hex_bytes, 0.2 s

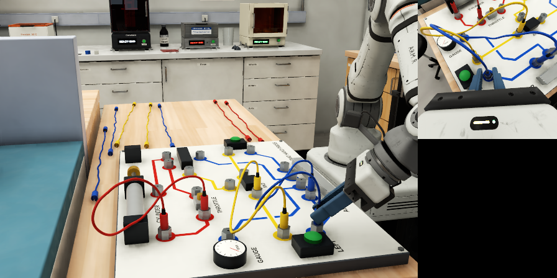R 187 338 637, -65 73 23, 34 0 94, 22. Base. Camera 402, 0 31 95, 100 0 0

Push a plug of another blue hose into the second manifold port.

83D8006E980A7D980BCCF800800800
